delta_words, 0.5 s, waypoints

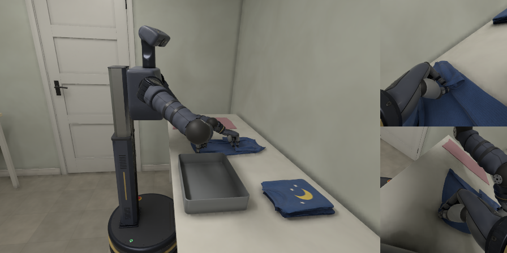R 69 571 1078, -5 100 0, -6 0 100, 0, tips 15 42 126, 16 55 127, 6 45 63, -10 43 56, -22 42 50. L 323 567 1177, 34 93 -14, -94 34 1, 0, tips 14 -38 125, 17 -51 126, 7 -45 63, -10 -43 56, -22 -42 51. Base. Camera 592, 1 35 94, 100 -4 0

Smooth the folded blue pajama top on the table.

R up 1 tipaway 0t504536483i507464481m500500501r500500500l501500500 L up 1 away 1 tipaway 0t505466484i507531483m500500500r500500499l500500500 B500500500
